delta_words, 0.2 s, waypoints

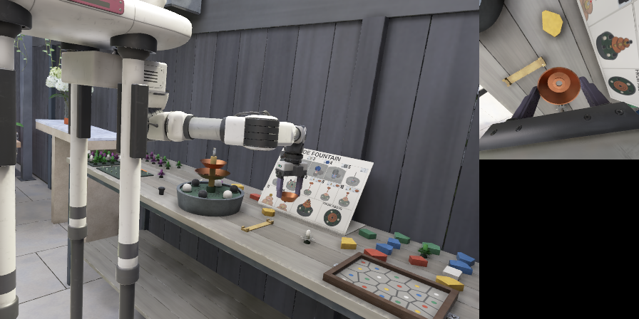R 217 322 1207, 1 100 0, 86 -1 51, 77. Base. Camera 446, 2 17 98, 99 -11 0

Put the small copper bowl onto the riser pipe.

R left 40 up 29 away 19 tipaway 0 close 5 B500500500
